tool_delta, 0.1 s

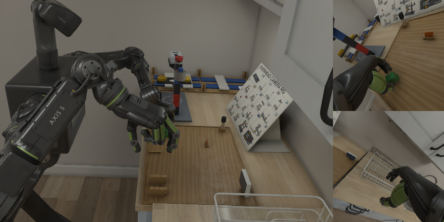R -7 414 622, 17 99 -1, 98 -17 -7, 59, tips 15 10 124, 24 84 125, 6 84 125, -10 41 66, -21 39 60. L 35 739 1253, -1 100 1, -60 0 -80, 36, tips 15 -21 125, 24 -72 126, 6 -72 126, -10 -40 66, -21 -39 59. Base. Camera 1667, 3 46 89, 100 -5 0

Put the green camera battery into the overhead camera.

R500500500500500500501t500500500i500500500m500500500r500500499l500500500 L500500500500500500492t500494500i500505500m500505500r500499500l500500500 B500500500
